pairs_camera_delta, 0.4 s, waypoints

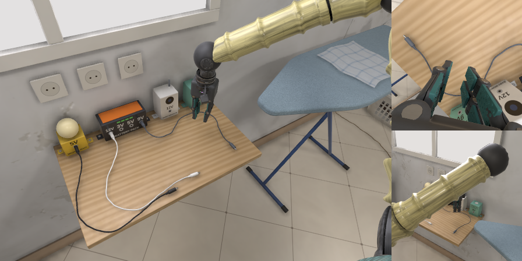R 22 -64 936, -6 67 74, -94 -28 18, 28. Camera 752, 6 -68 -73

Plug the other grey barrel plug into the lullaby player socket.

position x=+118 y=-8 z=+15 rotation rx=-1.8 ry=+19.8 rz=+20.9
